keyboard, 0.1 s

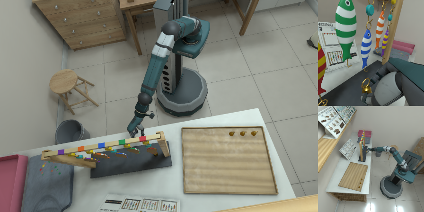R -212 978 234, 20 82 -54, -90 -7 -44, 9, tips 16 29 124, 16 61 126, 7 45 62. Base. Camera 1908, -9 91 40, 99 10 0

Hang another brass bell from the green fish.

> a1 r1 s9 x9
